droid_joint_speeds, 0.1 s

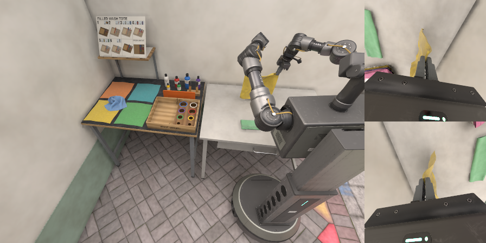R joints 113 -5 -120 52 -69 34 67, 669 -35 1066, 13 10 -99, -99 11 -12, 4. L joints 112 9 -120 53 -72 34 41, 689 171 1066, 10 -13 -99, 99 -9 12, 4. Torso joints 729. Base. Camera -506 628 1855, 67 5 -74, 1 -100 -6

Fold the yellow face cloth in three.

[-0.12, 0.01, 0.02, 0.05, 0.07, -0.18, 0.06, 0.98, -0.13, 0.09, 0.08, 0.12, 0.11, -0.18, 0.06, 0.98, 0.000, 0.000, 0.000, 0.00]
